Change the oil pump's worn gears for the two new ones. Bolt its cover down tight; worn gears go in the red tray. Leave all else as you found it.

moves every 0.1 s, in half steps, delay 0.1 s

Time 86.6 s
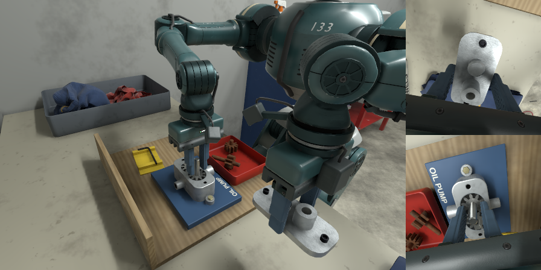C531 R495583358500600500418500443024e475520430 L532568311500600500583500556058e605520296

R496414507500544500500
R486422534499552502500
R475456564500552500496
R462476587500554500500
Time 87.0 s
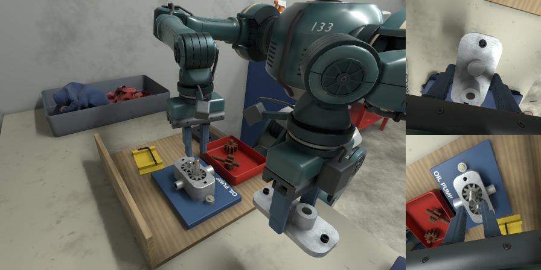C531 R494571361500600499406499466024e474513433 L532568311500600500583500556058e605520296

R459486596500552500500 L494498506
R459490601503552499500 L470498538
R459490601503552499500 L445500573
R458490602500554500500 L431500590
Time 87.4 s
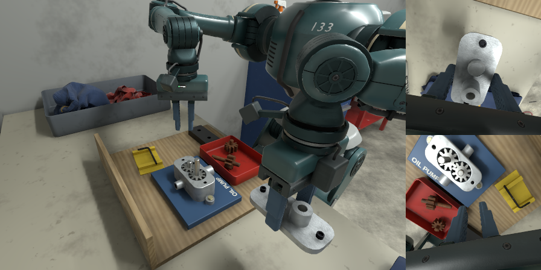C531 R486566381500600499400500505020e467510454 L530568315500600500583500556058e602520296

R458490602500554500500e496492612 L429500594
R459490601503552499500 L430498592
R457490600503552499500 L431500590
R457490600502552501500 L431500590e403492541
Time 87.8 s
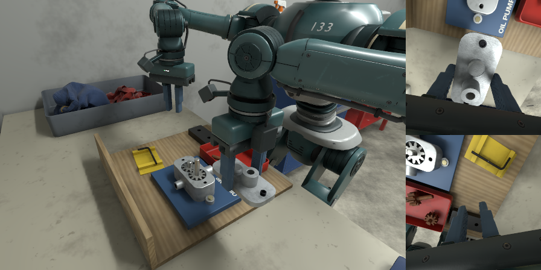C531 R477564403500600499410500544020e466509477 L515568334500600500583500556058e581520300

R459490601500552500500 L433500591e409490546
R459488601500552500500 L433500591
R462490591502548501500 L437504584
R477494556502530501500 L455516558
